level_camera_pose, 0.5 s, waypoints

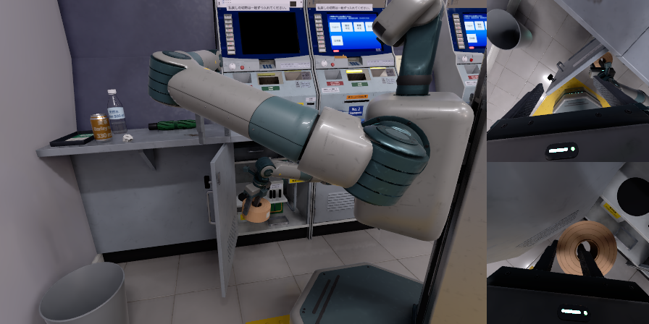R 9 592 1033, -27 93 26, 71 1 71, 51. L -109 195 882, 0 100 0, 58 0 81, 128. Camera 986, -1 32 95, 100 4 0
R502648508473593526571501571051 L473549471500600500558500581128

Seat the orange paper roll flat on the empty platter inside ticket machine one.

R504653558469590531570499572041
